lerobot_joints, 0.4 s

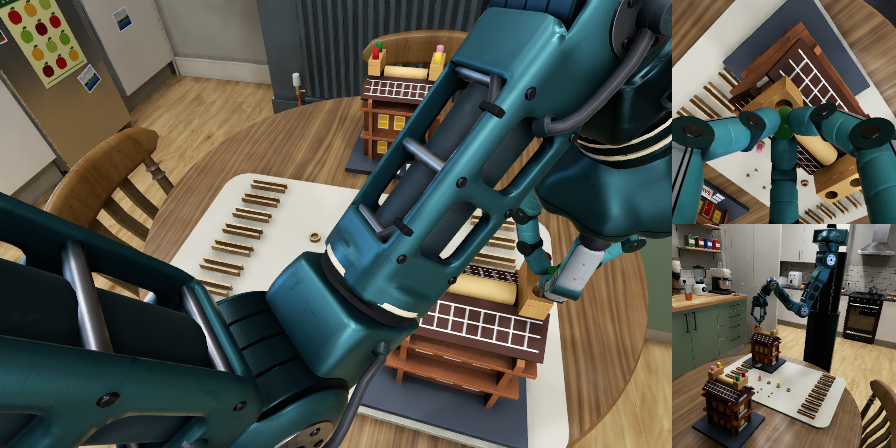R joints 47 18 117 -18 -99 -159, 338 -322 284, 1 0 -100, -23 97 0, 7, tips 0 -12 151, 10 6 151, -10 6 151. Torso joints 782. Base. Camera 100 -176 588, 66 15 -74, 17 -98 -5
{"j1.pos": 46.7, "j2.pos": 18.1, "j3.pos": 117.4, "j4.pos": -18.3, "j5.pos": -98.5, "j6.pos": -158.8, "grip.pos": 5, "thumb_x.pos": 0.0, "thumb_y.pos": -11.9, "thumb_z.pos": 151.0, "index_x.pos": 10.1, "index_y.pos": 5.8, "index_z.pos": 150.8, "middle_x.pos": -10.0, "middle_y.pos": 5.7, "middle_z.pos": 151.1, "t1.pos": 781.9, "forward.pos": 0.0, "left.pos": 0.0, "turn_left.pos": 0.0}

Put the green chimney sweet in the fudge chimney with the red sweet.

{"j1.pos": 46.9, "j2.pos": 17.6, "j3.pos": 116.7, "j4.pos": -17.9, "j5.pos": -97.6, "j6.pos": -157.9, "grip.pos": 8, "thumb_x.pos": 0.0, "thumb_y.pos": 7.4, "thumb_z.pos": 139.3, "index_x.pos": -14.3, "index_y.pos": -8.8, "index_z.pos": 132.0, "middle_x.pos": 15.1, "middle_y.pos": -9.3, "middle_z.pos": 132.1, "t1.pos": 781.9, "forward.pos": 0.1, "left.pos": 0.0, "turn_left.pos": 0.0}
